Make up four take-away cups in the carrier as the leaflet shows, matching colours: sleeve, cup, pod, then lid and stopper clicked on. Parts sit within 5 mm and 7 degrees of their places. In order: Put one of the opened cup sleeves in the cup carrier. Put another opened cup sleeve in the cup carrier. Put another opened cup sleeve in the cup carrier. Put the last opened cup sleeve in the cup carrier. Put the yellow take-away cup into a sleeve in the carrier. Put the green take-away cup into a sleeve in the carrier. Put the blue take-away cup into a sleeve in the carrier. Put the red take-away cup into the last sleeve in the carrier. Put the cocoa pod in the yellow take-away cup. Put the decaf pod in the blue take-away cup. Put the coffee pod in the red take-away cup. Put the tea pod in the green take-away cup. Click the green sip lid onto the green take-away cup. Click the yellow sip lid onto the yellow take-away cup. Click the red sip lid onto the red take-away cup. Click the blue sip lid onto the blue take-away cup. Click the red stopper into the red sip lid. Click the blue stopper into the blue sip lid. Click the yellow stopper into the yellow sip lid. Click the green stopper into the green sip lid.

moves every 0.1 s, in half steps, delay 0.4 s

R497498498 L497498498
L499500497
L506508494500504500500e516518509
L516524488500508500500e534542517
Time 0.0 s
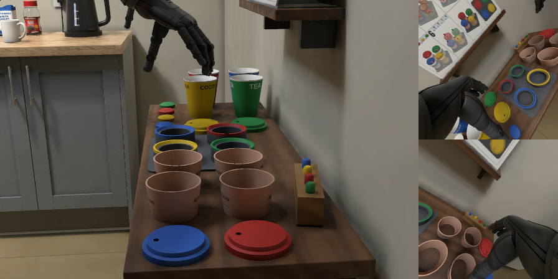C518 R487536451500600500598500478081t513490603i518589604m503590605r489590602l476588586e418481396 L463528551500600500402500521080t513510603i518411604m503410605r489410602l476412586e373482588

L529542477499514502500e557572525
L541560464499518502500e579600526
L550570448502522501500e596622522
L556576433501524498500e608636508
L556574421501522498500
L551568414501520498500
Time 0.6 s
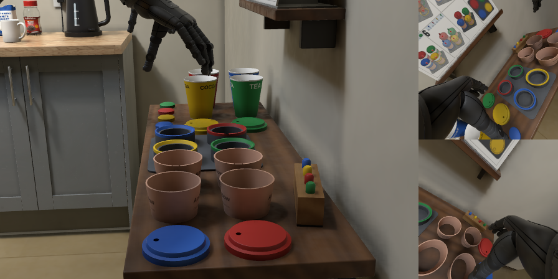C518 R486536451500600500598500479081t513490603i518589604m503590605r489590602l476588586e418481396 L465530550500600500403500524080t513510603i518411604m503410605r489410602l476412586e377488591

L542554418501516498500
L530540430499514497500
L518524453
L508510474
hold
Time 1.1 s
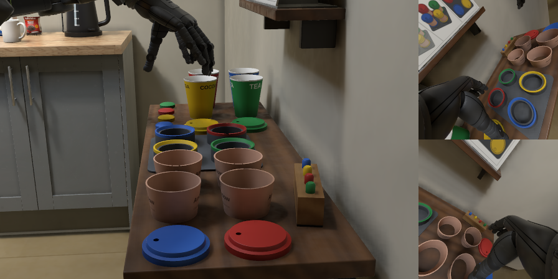C518 R487536452500600500598500479081t513490603i518589604m503590605r489590602l476588586e418480396 L477546536498600500408499540080t513510603i518411604m503410605r489410602l476412586e399515592

hold
L497498498501500498500
hold
hold
R490500501
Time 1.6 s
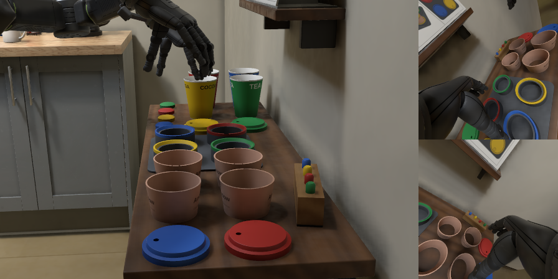C518 R486536451500600500598500479081t513490603i518589604m503590605r489590602l476588586e418480396 L482552527499600500411500546080t513510603i518411604m503410605r489410602l476412586e408526587

R480500503
R465498505
R453498506
R450498507
R458498506
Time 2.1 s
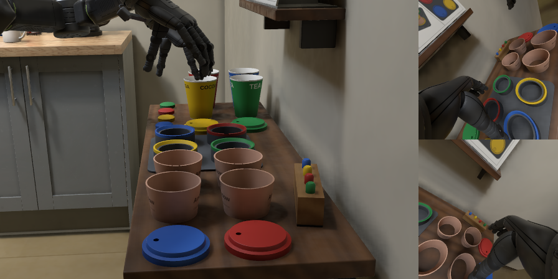C518 R486536452500600500598500479081t513490603i518589604m503590605r489590602l476588586e418480396 L482552526500600500411500546080t513510603i518411604m503410605r489410602l476412586e408526587

R472498505
hold
R494500499
hold
hold
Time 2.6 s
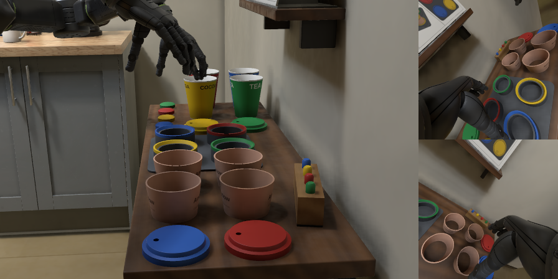C518 R478536453500600500598500479081t513490603i518589604m503590605r489590602l476588586e416478394 L482552527500600500411500546080t513510603i518411604m503410605r489410602l476412586e408526587

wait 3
R497498498
hold
hold
R497498498 B501503504
B504513516
R497498501 B508528532
B512541546
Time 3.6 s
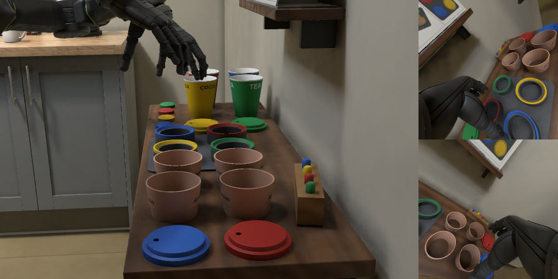C518 R477536454500600500598500479081t513490603i518589604m503590605r489590602l476588586e415477393 L482552527500600500411500546080t513510603i518411604m503410605r489410602l476412586e408526587

B514550556
B514554562
B514553561
B513547554
B510537543
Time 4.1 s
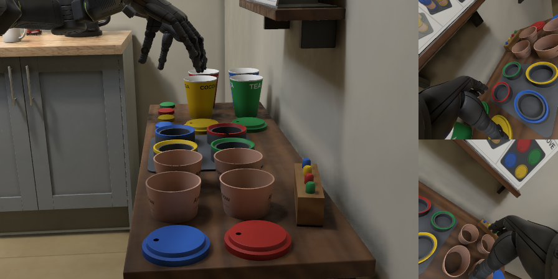C518 R484536478500600500599500489081t513490603i518589604m503590605r489590602l476588586e426477409 L482552551500600500407500536080t513510603i518411604m503410605r489410602l476412586e403526601

B506523527
hold
hold
hold
hold
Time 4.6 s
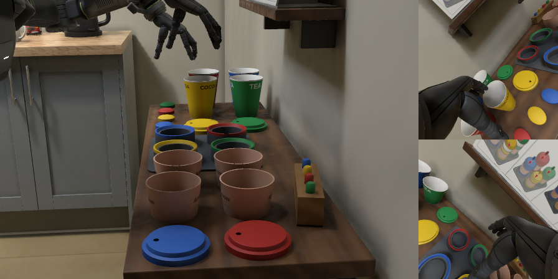C518 R490536528500600499600500508081t513490603i518589604m503590605r489590602l476588586e448477449 L474553599500600500402500518080t513510603i518411604m503410605r489410602l476412586e387526633

hold
hold
hold
hold
hold
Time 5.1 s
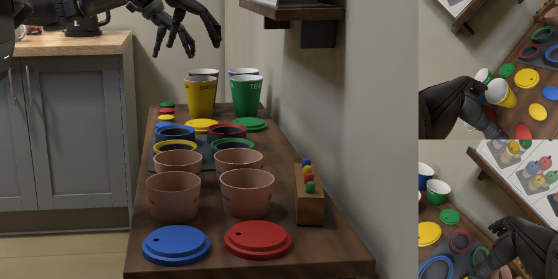C518 R490536528500600500600500508081t513490603i518589604m503590605r489590602l476588586e449477453 L474552599500600500402500517080t513510603i518411604m503410605r489410602l476412586e385526636

hold
hold
Ri500501500
Rt500496499i500505498m500502499r500501500
Rt500489494i500512493m500509495r500506497l500502498
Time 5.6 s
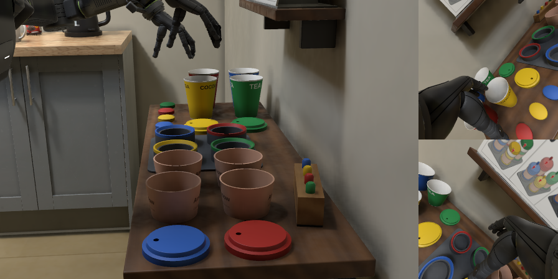C518 R490536528500600500600500508081t513490603i518589604m503590605r489590602l476588586e449477453 L474552600500600500402500518080t513510603i518411604m503410605r489410602l476412586e385526636

Rt499483490i500516490m500513492r500511493l499508494
Rt499484488i500517488m500518488r500517488l499511491
Rt499489491i500512490m500514490l498516485
Ri500507493r500509493
Rt501498497i500503495m500503497r500505496
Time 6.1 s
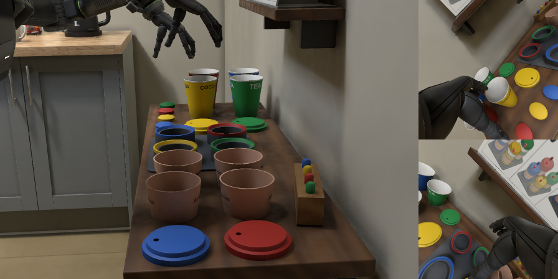C518 R490536528500600500600500508081t512483600i518595601m503594603r489593601l477588586e449477453 L474552600500600500402500517080t513510603i518411604m503410605r489410602l476412586e385526636

hold
R498500495t501503503i500494505m500495504r500496504l501495505
R502506488500498500500t500508508i500494505m500491507r500495504e499498493
R508514474500496500500t500509508m500495504r500495504l501495505e499500481
R513526457500492500500t500503502i500494504m500494504r500494504l500499501e500506463
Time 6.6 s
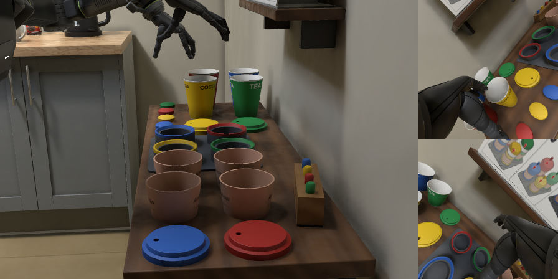C518 R490536529500600500600500508081t512469589i518609591m503611591r489610589l475603572e449477453 L474552600500600500402500517080t513510603i518411604m503410605r489410602l476412586e385526636

R521538438500488500500r500495504
R527552419500482500500t500499499m500496503
R533562404500476500500t500502501
R537568394500472500500t500503502
R539572391500468500500t500503501i500497501m500498500
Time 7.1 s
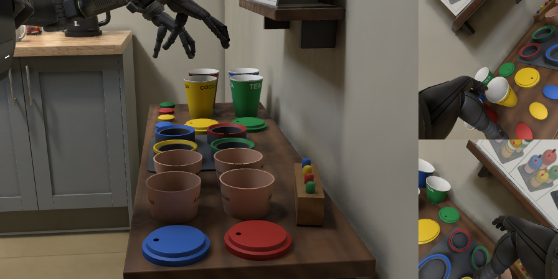C518 R492539524500600500599500511081t513476596i518602596m503603597r489603594l477596580e449477450 L474552600500600500402500517080t513510603i518411604m503410605r489410602l476412586e385526636

R539572391500466500500t500499500i500501500m500500499
R539574391501464498500t500500501i500501500m500501500e481552411
R540574389501466498500t500500501m500501500
R540572389501468498500
R537570394500474500500i500499500
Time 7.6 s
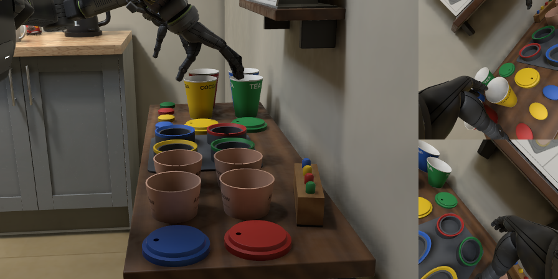C518 R499552504500600500595500530081t513479597i518598598m503599599r489601596l476597579e449486431 L474552600500600500402500518080t513510603i518411604m503410605r489410602l476412586e385526636

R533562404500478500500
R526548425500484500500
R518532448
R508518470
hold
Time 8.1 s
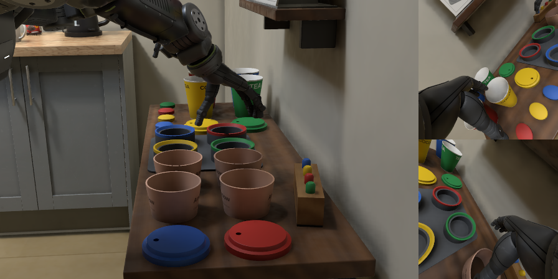C518 R508568481500600500586500552081t513479598i518599598m503600599r489601596l476597579e444497414 L474552600500600500402500517080t513510603i518411604m503410605r489410602l476412586e385526636

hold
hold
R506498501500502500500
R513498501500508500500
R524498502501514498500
